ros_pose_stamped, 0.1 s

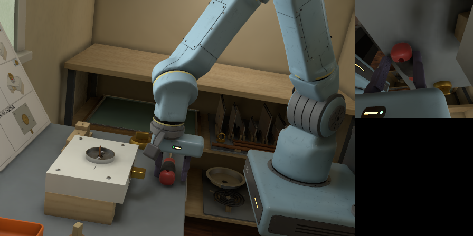R 422 220 23, 0 -3 -100, 100 -1 0, 44. Camera 413 990 411, -1 -95 -33, -99 -4 16
pose: {position: {x: 0.4215, y: 0.2205, z: 0.0232}, orientation: {x: 0.709, y: 0.705, z: -0.010, w: 0.012}}
gripper: {position: 0.0441}

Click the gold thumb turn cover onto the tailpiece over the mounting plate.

pose: {position: {x: 0.4259, y: 0.2211, z: 0.0232}, orientation: {x: 0.709, y: 0.705, z: -0.009, w: 0.012}}
